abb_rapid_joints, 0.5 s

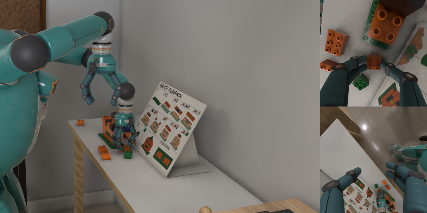R joints 85 96 -49 126 113 -98 -103, 337 -307 326, 1 1 -100, -92 39 -1, 56, tips 0 -37 146, 12 36 147, -12 36 147. L joints 82 41 -83 92 -102 74 100, 463 94 25, 0 0 -100, 86 51 0, 29, tips 0 24 146, 12 -22 147, -12 -22 147. Torso joints 470. Base. Camera 234 -1679 681, 20 94 -26, 98 -19 4
T_ROB_R: MoveAbsJ [85.0,96.2,-48.6,126.0,113.3,-98.1,-102.6], vmax, fine, tool0;
T_ROB_R: g_MoveTo 56.2;
T_ROB_R: Set_thumb [0.0,-37.2,145.5];
T_ROB_R: Set_index [11.5,36.1,146.6];
T_ROB_R: Set_middle [-11.5,36.1,146.7];
T_ROB_L: MoveAbsJ [81.7,41.1,-82.9,91.7,-101.8,73.7,100.2], vmax, fine, tool0;
T_ROB_L: g_MoveTo 28.8;
T_ROB_L: Set_thumb [0.0,23.8,146.1];
T_ROB_L: Set_index [11.5,-22.3,147.1];
T_ROB_L: Set_middle [-11.5,-21.9,147.4];
Set_torso [469.7];
Set_base [0.0,0.0,0.0];

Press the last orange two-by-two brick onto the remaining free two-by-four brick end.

T_ROB_R: Set_thumb [0.0,-37.5,145.6];
T_ROB_R: Set_index [11.5,36.2,146.5];
T_ROB_R: Set_middle [-11.5,36.4,147.2];
T_ROB_L: MoveAbsJ [82.9,42.4,-82.4,93.8,-101.0,75.2,100.0], vmax, fine, tool0;
T_ROB_L: g_MoveTo 12.5;
T_ROB_L: Set_thumb [0.0,14.8,142.8];
T_ROB_L: Set_index [11.5,-14.8,144.3];
T_ROB_L: Set_middle [-11.5,-15.0,145.2];
Set_base [0.1,0.1,0.0];
